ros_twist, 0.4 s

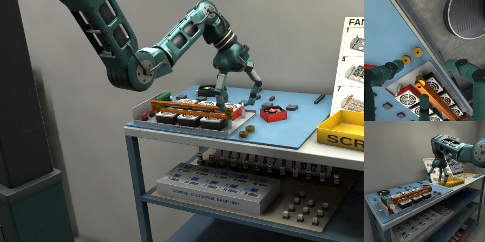R 520 -25 993, 2 7 -100, -61 79 4, 78, tips 0 -47 152, 41 24 152, -41 24 152. Base. Camera -485 -901 1444, 64 69 -35, 70 -70 -11

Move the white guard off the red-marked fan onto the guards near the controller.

twist: {linear: {x: 0.135, y: 0.180, z: 0.001}, angular: {x: 0.28, y: 0.00, z: 0.84}}
gripper: {position: 0.078}
thumb: {thumb_x: 0.000, thumb_y: 0.000, thumb_z: 0.000}
index: {index_x: 0.000, index_y: 0.000, index_z: 0.000}
middle: {middle_x: 0.000, middle_y: 0.000, middle_z: 0.000}
cmd_vel: {linear: {x: 0.000, y: 0.000}, angular: {z: 0.000}}
